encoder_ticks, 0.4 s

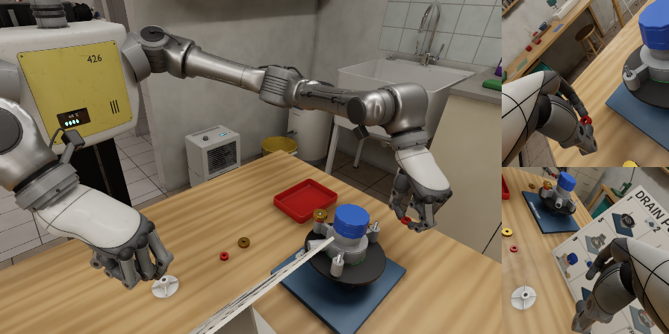R joints 79 73 -79 131 59 -57 61, 600 -178 132, 0 0 -100, 90 43 0, 22, tips 15 24 122, 17 77 123, 7 47 80, -11 44 71. L joints 66 40 -44 63 68 -64 0, 852 255 77, -1 0 -100, -88 48 0, 4, tips 17 -37 122, 19 -66 123, 7 -48 68, -11 -46 61. Torso joints 631. Base. Camera 899 -278 477, -55 65 -53, 76 65 0
2950,2880,1147,3535,2714,1403,2744,22,15,24,122,17,77,123,7,47,80,-11,44,71,2803,2506,1549,2768,2824,1316,2052,4,17,-37,122,19,-66,123,7,-48,68,-11,-46,61,631,0,0,2048

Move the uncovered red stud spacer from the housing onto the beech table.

2950,2881,1147,3535,2714,1403,2744,22,16,24,122,17,77,123,7,47,80,-10,44,70,2773,2473,1549,2673,2829,1382,1968,0,18,-43,120,20,-58,120,7,-48,68,-11,-46,61,631,0,0,2048
